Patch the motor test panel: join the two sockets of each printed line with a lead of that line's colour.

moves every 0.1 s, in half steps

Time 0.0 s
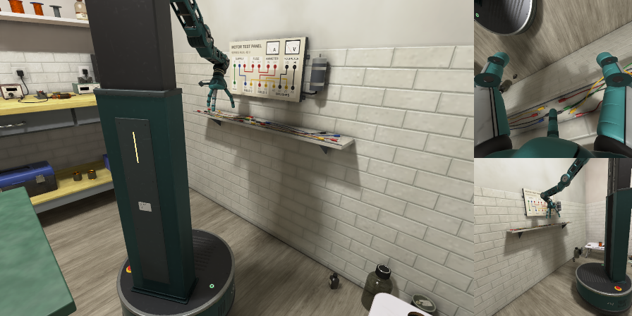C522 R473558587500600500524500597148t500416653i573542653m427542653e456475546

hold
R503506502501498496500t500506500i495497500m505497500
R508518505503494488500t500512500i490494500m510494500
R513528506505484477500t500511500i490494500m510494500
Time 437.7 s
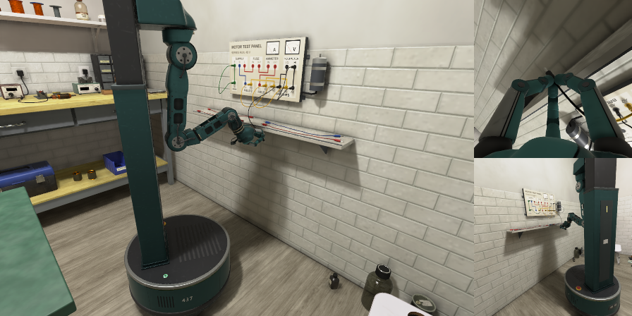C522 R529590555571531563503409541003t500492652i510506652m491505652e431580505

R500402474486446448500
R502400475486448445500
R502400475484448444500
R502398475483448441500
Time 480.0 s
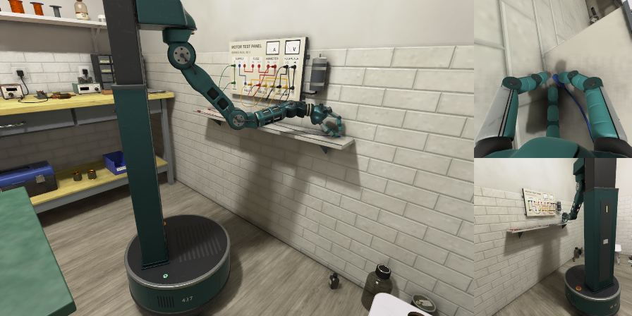C522 R616577528575565488435576510022t500481652i517510652m483510652e498560522

R501516498t500505500i496498500m504498500
R500512500t500505500i496498500m504498500
R500508500t500505500i496498500m504498500
Rt500505500i496498500m504498500
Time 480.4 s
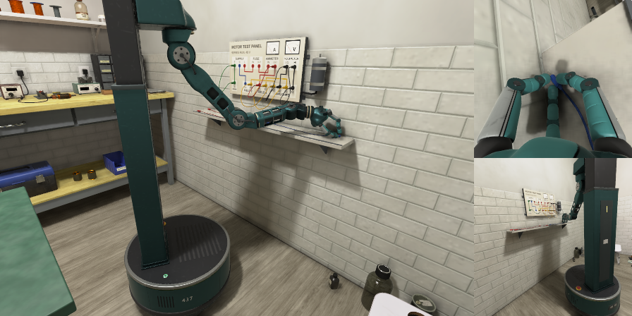C522 R616579528575565488436576510012t500487653i513507652m487507652e498560522

Rt500501499i498499499m502499499
Rt500503497i494497496m506497496
Rt500505496i490494494m510494494
Rt500505497
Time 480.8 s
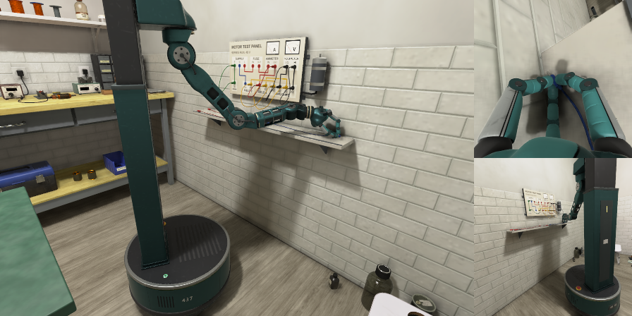C522 R616579528575565488436576510006t500493649i511507652m489506652e498560522

hold
hold
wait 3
R498496496502502501500
R492490490502506501500
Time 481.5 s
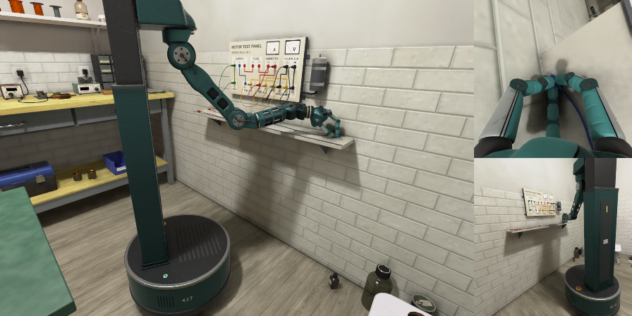C522 R616578527575566488435576511004t500494648i511507652m489506652e498560522

R483488472503522499500
R470490454507536497500
R463494443509546494500
R462496437510550495500
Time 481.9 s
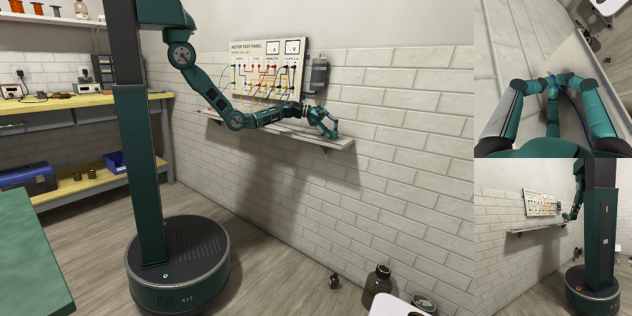C522 R610577517571565471443576532004t500494648i511507652m489506652e496562522

R462496437510550495500
R464498441509548494500
R473502454505536496500
R480506468504522498500
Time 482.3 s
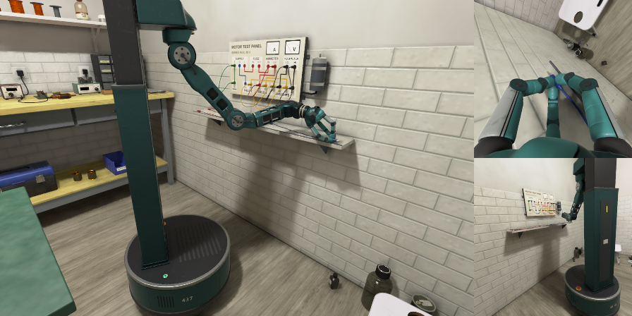C522 R603577505562565456458575551004t500494648i511507652m489506652e496561523

R489508483503512499500t500498501i493496496m506496496
Rt500494503i498499499m502499499
R500502500t500491504i502501501m498501501
R499504502499500502500m498501501
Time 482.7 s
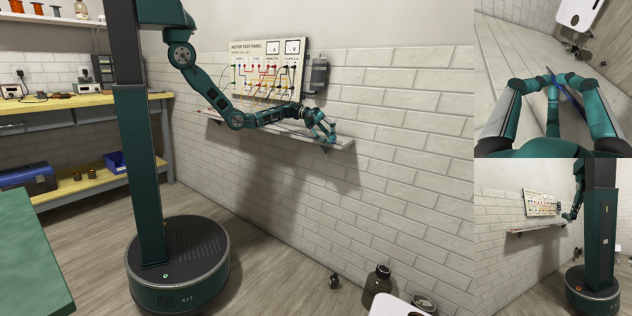C522 R602578504561565454460575553011t500487652i513507652m487507652e496561523

Ri502501501
R500504500t500502500i501500500
Rt500501500i498499499m502499499
Rt500504498i493496497m507496497
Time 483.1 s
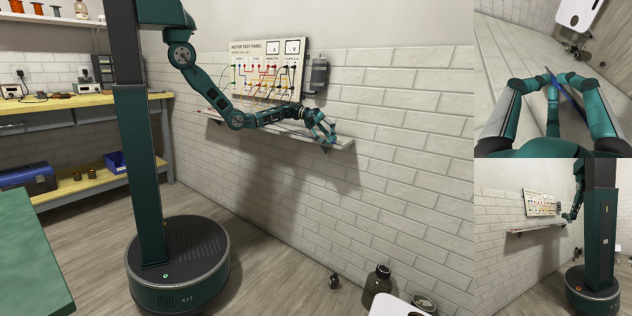C522 R602578504560565454460575553012t500487652i513507652m487508652e496561523

Rt500506497i490494495m511494495
Rt500507496i489494494m511494494
Rt500504498
hold
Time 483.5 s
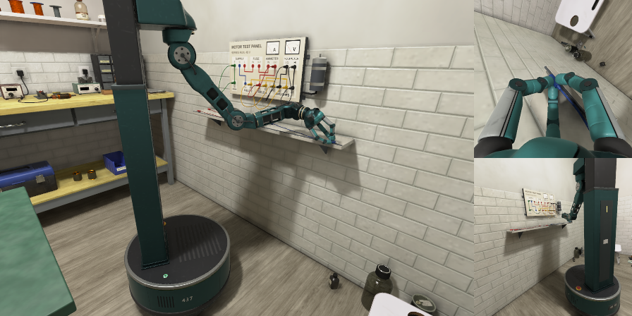C522 R602578504560565454460575553006t500493649i512507652m489506652e496561523

hold
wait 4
R500494500
R500486500501500498500
R498474499508498495500
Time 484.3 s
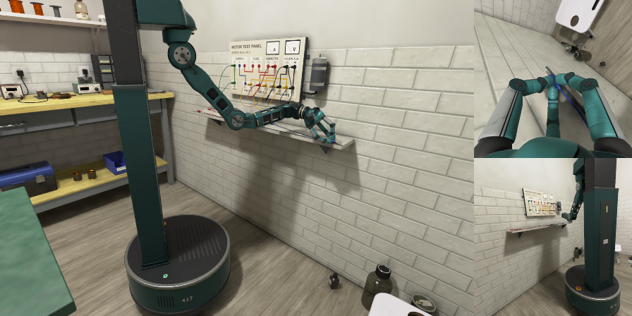C522 R602577504561565454460575553006t500493649i512507652m489506652e496561523

R498462499515498491500
R501448503528494483500
R500432507541490474500
R494414513552486465500
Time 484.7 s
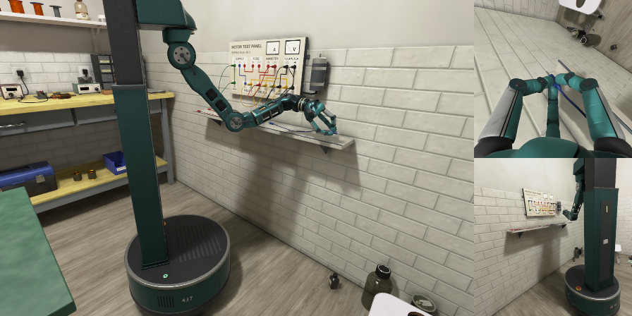C522 R602566505570565470466567566006t500493649i512507652m489506652e495563520

R486400517559482457500
R478388519563482455500
R469384518563484455500i489495494
R463380516562486457500i489495494
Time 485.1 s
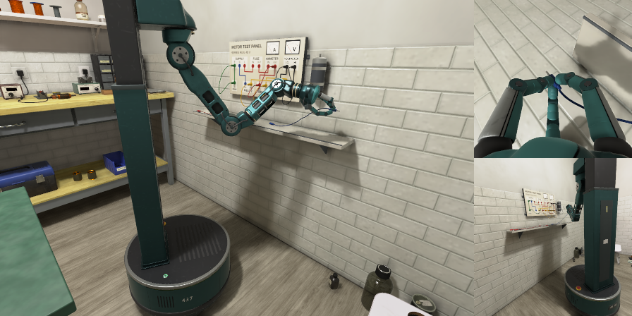C522 R599546509588548502474546585006t500493649i512507652m489506652e491566516

R460378514561488461500i489495494m510495494
R461378513559488464500i489495494m510495494
R463378509556488465500i489495494m510495495
R462378506553490466500i489495494m510496495
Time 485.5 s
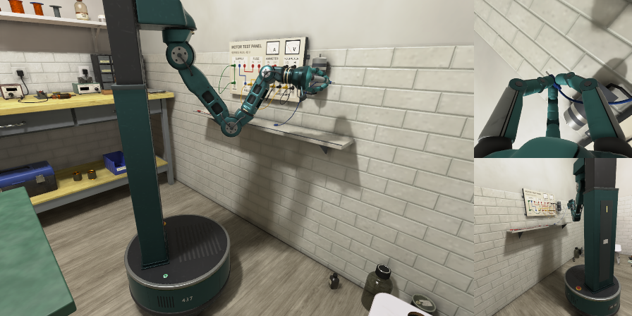C522 R590516513596510526473508596006t500493649i512507652m489506651e492566513

R462380506551490466500i489495494m510496495
R460380510547488464500i489495494m510495495
R457384510547488461500i489495494m510496495
R448392514546488456500i489495494m510496495
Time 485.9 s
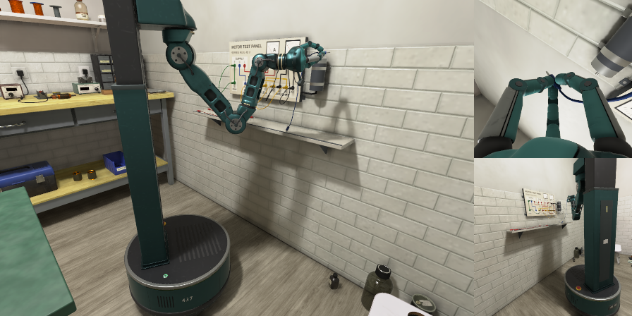C522 R581489515591474531464481591006t500493649i512507652m489506651e497562512

R438406522543486452500i489495494m510496495
R425436530542486451500i489495494m510496495
R417468536539488451500i490494495
R411504549527490458500
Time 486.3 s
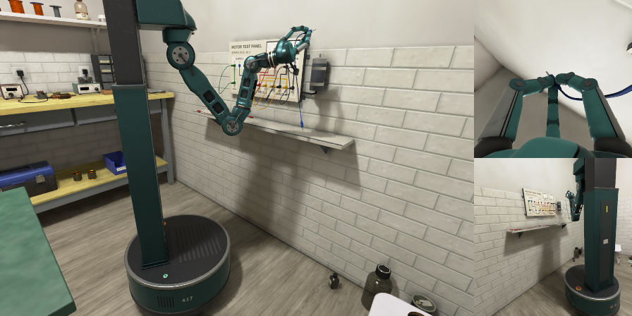C522 R567474520576440526449471581006t500493649i512507652m489506651e490567517

R410534561515490467500
R415558569501494479500m510494495
R422570576489496488500t500502499
R428572582478500493500
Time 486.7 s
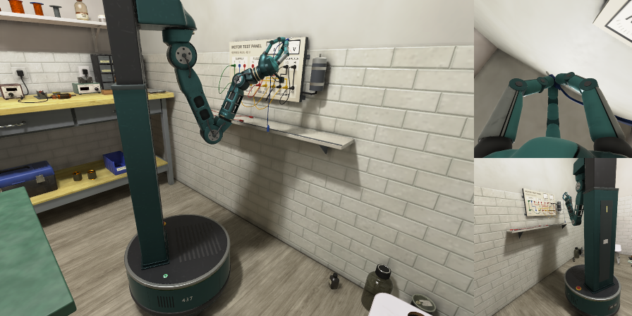C522 R546484535560424526439478576006t500493649i512507652m489506652e466577519

R433568588469504496500
R433558595461510498500i489494494
R433544599454512497500
R431526606453514495500
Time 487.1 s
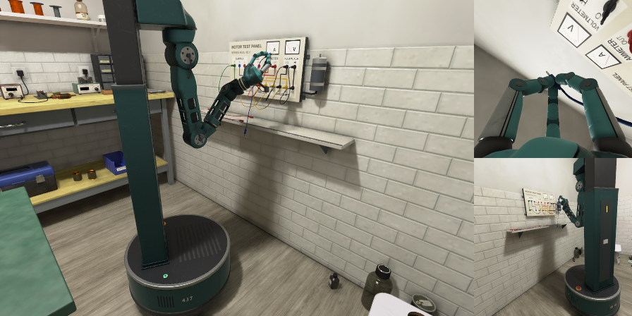C522 R531496555560432542443500582005t500493649i512507652m489506652e450581515

R432510608453516495500
R433496609453514495500
R433490609453512498500
R435490608456506502500
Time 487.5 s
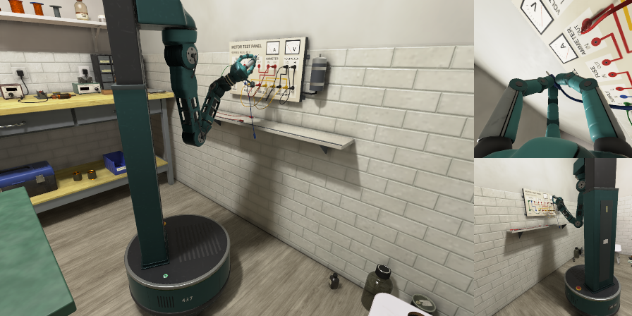C522 R516497579563447556451529582005t500493649i512507652m489506652e449580521

R437496604453502505500
R445508603449496512500
R453522601444490516500
R469540595439484520500
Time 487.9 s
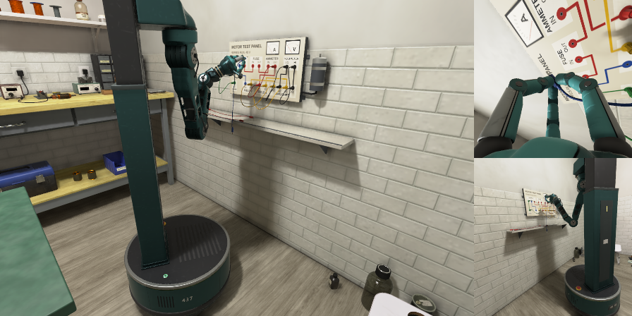C522 R504499601565476572447553566005t500493649i512507652m489506652e449577535

R484554587435480522500
R496566576433472523500
R503574564431466522500
R510572547431462515500
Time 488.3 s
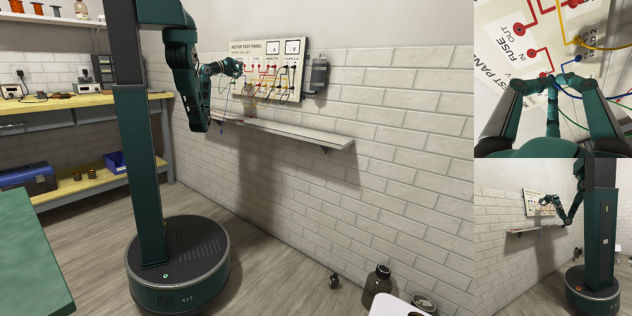C522 R501514618550523583429565525005t500493649i512507652m489506652e453571547

R511564531434460510500
R513554520449464505500
R515542514463470502500
R513530513478482500500
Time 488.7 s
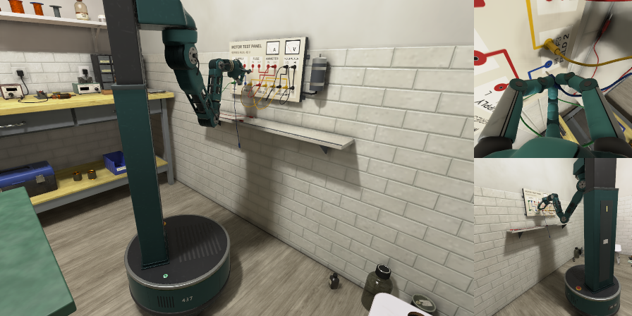C522 R503525624530554579425564484005t500493649i512507652m489506652e463566553

R508518513490492501500
R503510509
hold
hold
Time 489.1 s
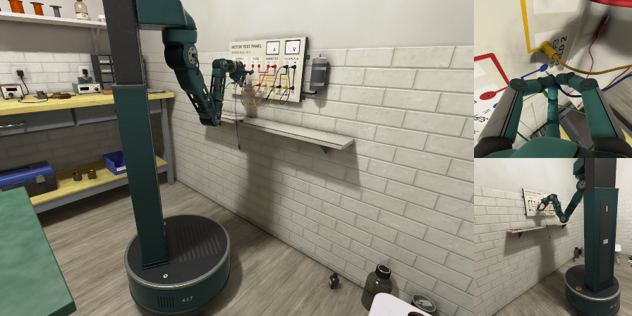C522 R504529626525560576426563475005t500493649i512507652m489506652e465566553

hold
hold
hold
hold
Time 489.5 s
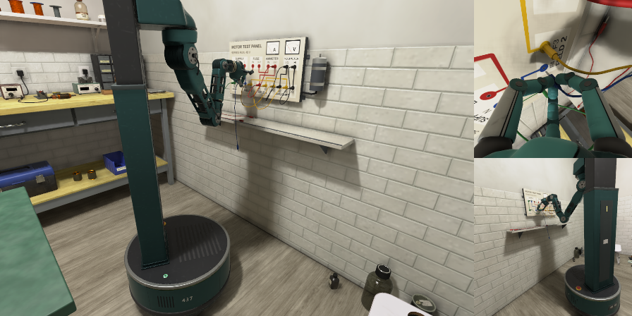C522 R504529626525560576426563475005t500493649i512507652m489506652e465566553

hold
R507500504499498502500
R510500507496498502500
R510500507
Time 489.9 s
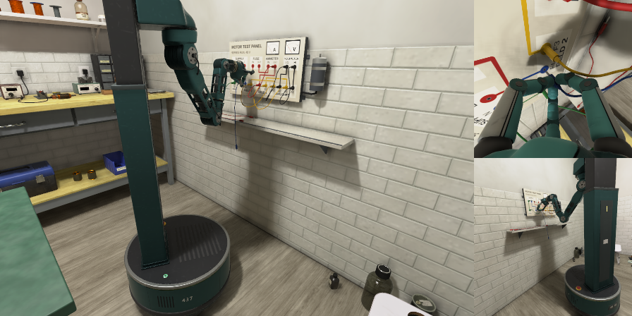C522 R505529627524561576426562473005t500493649i512507652m489506652e466565554

R507500507
R506500506
R504500505
hold
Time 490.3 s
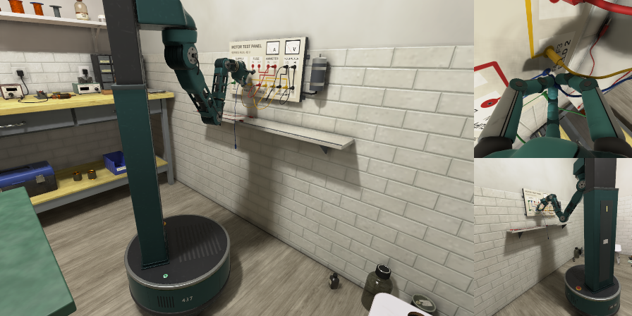C522 R506529628524561575426562473005t500493649i512507652m489506652e467564554

hold
R500500500
hold
hold
